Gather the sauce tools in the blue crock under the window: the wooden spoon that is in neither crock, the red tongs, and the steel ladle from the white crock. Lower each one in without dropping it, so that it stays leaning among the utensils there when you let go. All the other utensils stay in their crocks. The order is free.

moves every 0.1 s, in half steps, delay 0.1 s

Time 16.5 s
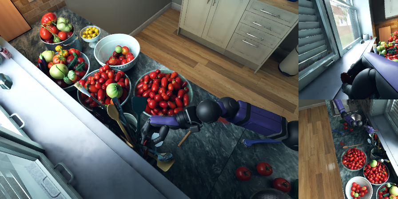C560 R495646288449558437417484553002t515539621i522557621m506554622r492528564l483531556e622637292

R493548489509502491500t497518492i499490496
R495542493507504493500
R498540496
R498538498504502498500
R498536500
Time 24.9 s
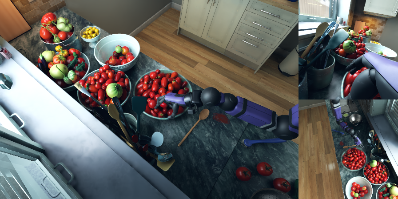C560 R516682336459587474426484565060t515510622i524584623m506586623r492531578l482533570e636660308

R586540496518504480500t500504500i500489500m500488500
R591544499520504478500t500505500i500495500m500494500
R591546503519504476500t500507500i500496500m500495500
R590548508517502474500t500508500i500498500
R588550512517502474500t500500499i500496499m500497499
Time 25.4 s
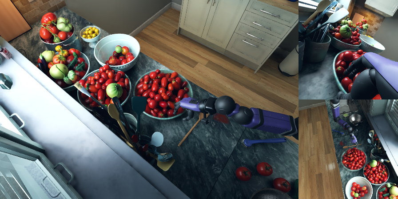C560 R536692336473595488426487566040t515518622i524572623m506572623r492531578l482533570e653658306

R584552516519504472500t501509497i499493499m500493498r500499497l501499498
R583554518519504470500t500502500i500499500m500499500r499500500l501500500
R573556518515504472500t500510498i500497500m500497499r500500498l501500499
R564558517513504474500t499499502i501504501m500504501r500501501l500500502
R546554511510502481500t499498501
